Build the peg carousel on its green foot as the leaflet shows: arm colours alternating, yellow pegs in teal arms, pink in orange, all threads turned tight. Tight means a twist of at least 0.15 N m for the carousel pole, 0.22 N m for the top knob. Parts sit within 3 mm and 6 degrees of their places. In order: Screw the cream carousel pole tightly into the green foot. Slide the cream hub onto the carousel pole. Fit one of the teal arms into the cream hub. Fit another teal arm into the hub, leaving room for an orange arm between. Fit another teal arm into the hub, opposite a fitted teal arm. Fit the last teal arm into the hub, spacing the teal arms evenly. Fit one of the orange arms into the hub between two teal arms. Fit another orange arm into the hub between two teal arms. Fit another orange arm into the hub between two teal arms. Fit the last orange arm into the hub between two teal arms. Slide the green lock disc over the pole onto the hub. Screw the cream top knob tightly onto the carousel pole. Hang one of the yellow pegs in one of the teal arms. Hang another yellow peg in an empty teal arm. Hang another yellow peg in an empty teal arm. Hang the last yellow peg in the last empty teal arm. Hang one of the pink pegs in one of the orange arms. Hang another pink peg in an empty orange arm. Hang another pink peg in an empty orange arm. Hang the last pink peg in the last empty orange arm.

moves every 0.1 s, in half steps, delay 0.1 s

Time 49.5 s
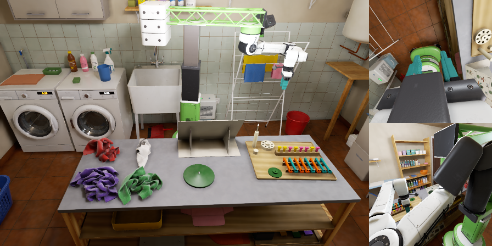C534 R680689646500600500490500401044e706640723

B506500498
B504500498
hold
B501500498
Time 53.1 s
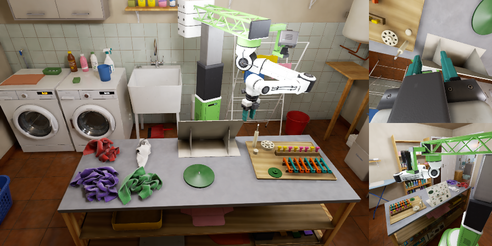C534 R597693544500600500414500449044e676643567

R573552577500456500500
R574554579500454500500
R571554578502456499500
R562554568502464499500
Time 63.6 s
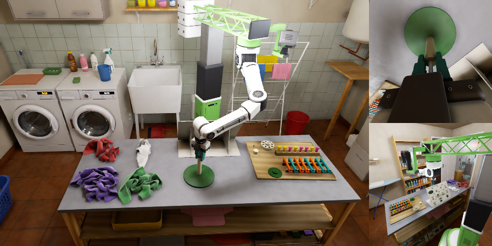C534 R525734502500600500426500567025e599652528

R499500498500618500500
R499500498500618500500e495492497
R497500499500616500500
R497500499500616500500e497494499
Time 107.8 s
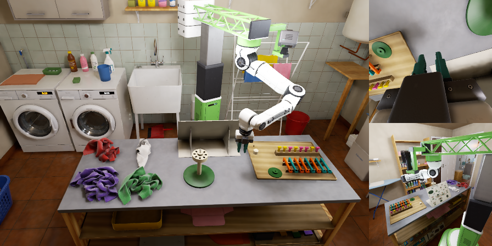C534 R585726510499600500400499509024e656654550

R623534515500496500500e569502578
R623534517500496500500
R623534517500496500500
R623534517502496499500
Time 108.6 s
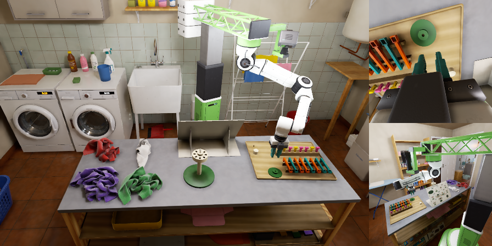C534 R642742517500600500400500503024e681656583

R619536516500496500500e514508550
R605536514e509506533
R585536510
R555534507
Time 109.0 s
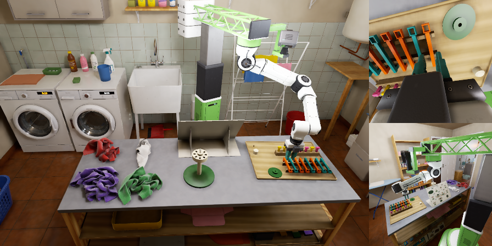C534 R666750520500600500400500501024e684658593

R528528503
R509516501
hold
hold
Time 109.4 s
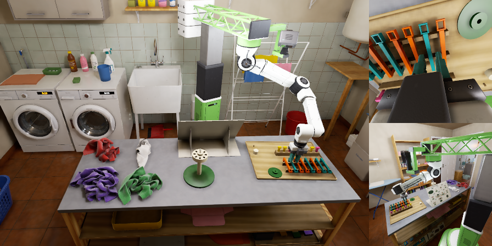C534 R671755521500600500400500501024e683661595

R500498500500498500500
hold
R500508500
R503526501
R503534501
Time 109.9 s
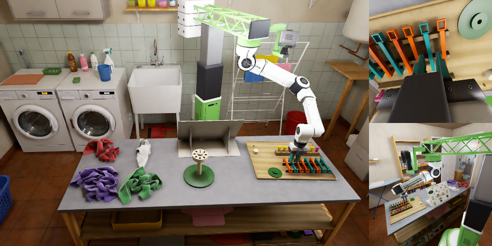C534 R672755521500600500400500500024e683662595

R501528502
R500516500500500500476
R500508500
hold
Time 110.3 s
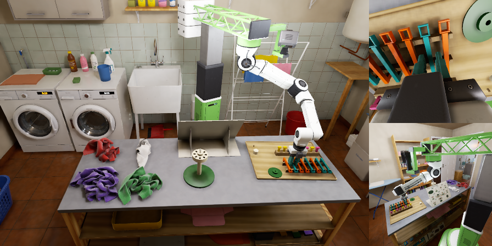C534 R672761522500600501400500500024e681665594

hold
hold
hold
hold
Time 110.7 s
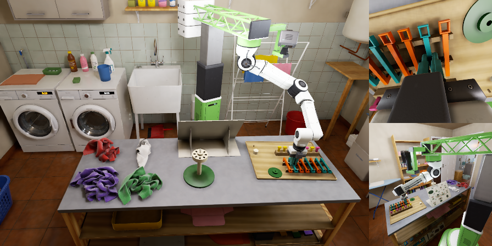C534 R672762522500600500400500500009e681666594

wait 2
R500480500
R500460500e513470502
R500448500
R496446499
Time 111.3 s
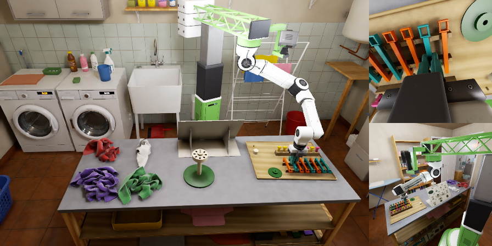C534 R672758521500600500400500500009e682663595

R479452499500506500500
R458458499500516500500
R430462497500540500500
R408462496500568500500e500470468
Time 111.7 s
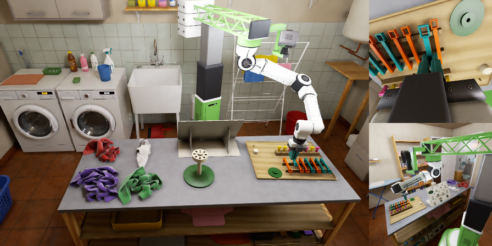C534 R667747521500600500400500506009e685657595

R396464496500588500500e496466455
R393466495500600500500e490472449
R393466495500604500500e486472444
R393468495502604499500e479474433
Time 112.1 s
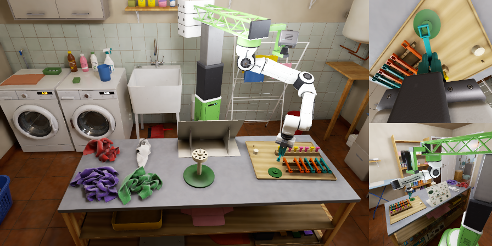C534 R646740520500600499422501562009e684650587

R394468496503604501500e473474431
R393468495501604502500e469472430
R393468495501604502500e462474426
R393468494500604500500e455476424
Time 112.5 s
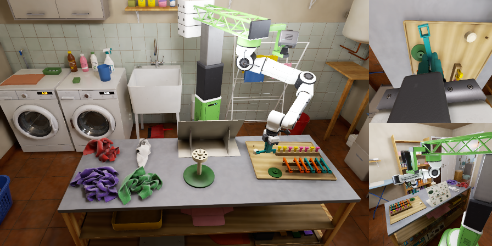C534 R623733519500600500489500599009e678644572

R394468496500604500500e448476424
R394468496500604500500e443478426
R393468495501604502500e437478428
R395468494501604502500e432480432
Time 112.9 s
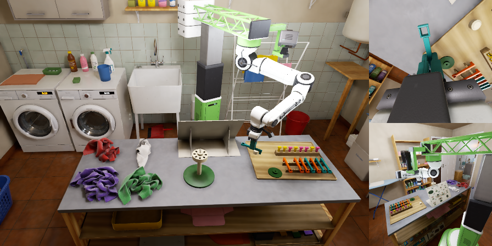C534 R600726518501600500562499578009e667639556

R393468495501604502500e426478433
R393468495498604501500e421478437
R393468495498604501500e419484444
R393468495500604500500e416484449
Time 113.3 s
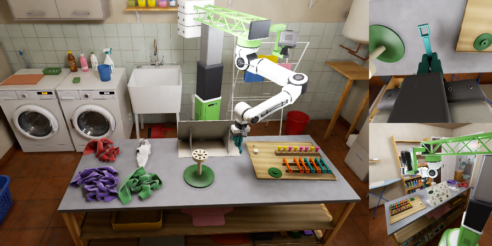C534 R580720517500600500598500521009e651634541

R393470495500602500500e409488454
R393470495500596500500e409490460
R400476496501572502500e412496468
R415486496501544502500e425498476
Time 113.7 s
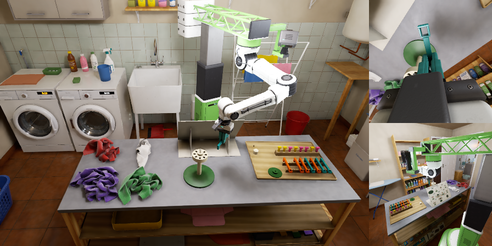C534 R554713516500600500580500440009e632631531

R442502498500522500500
R468516498
R487528500
R496532501
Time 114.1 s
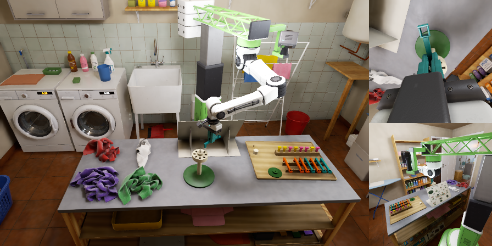C534 R540713515500600500565500424009e619632527

R500520500
hold
hold
R500500500
R502504499
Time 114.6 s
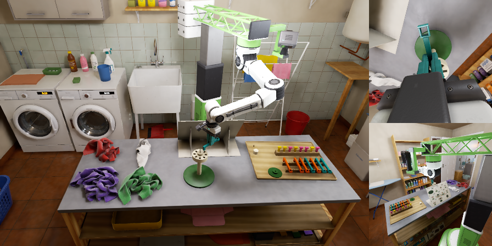C534 R540717515500600500566500425009e618635527

R503508501
R503510501
R500510500
R500510500
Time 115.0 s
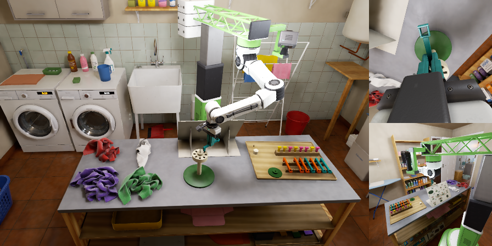C534 R540718515500600500566500425009e618636527

R500510500
R500508500
R501508502
R501510502
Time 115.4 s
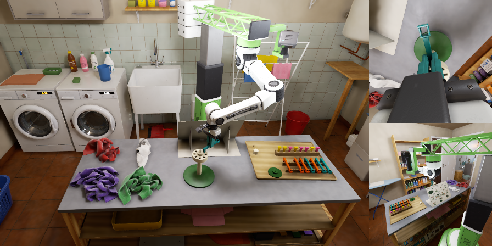C534 R540721515500600500566500425009e618638527

R500510500
R500510500
R500508500
R500508500
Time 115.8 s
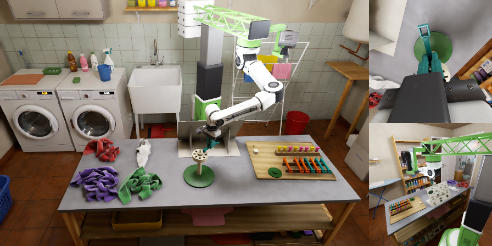C534 R540723515500600500566500425009e618639527

R500508500
hold
R498502501
hold
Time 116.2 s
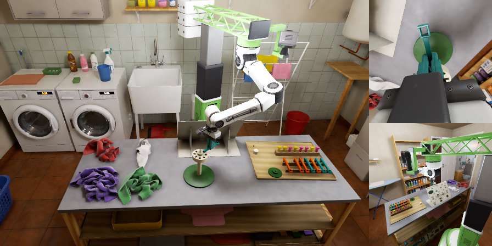C534 R540725515500600500566500425009e618640528

hold
R501500502500500500515
hold
hold
hold
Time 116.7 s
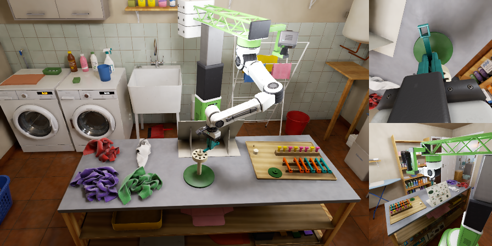C534 R540725515500600500566500425009e618641528

hold
hold
R500496500
R500480500e499480498
